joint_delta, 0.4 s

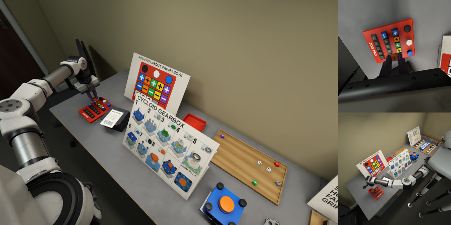R joints -89 99 102 61 76 84 -60, 576 561 112, 1 -2 -100, 100 -1 1, 17. Torso joints 685. Base. Camera 336 -193 727, 53 42 -74, 64 -77 2

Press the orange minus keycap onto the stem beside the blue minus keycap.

R496464519454520471543492 B500500500
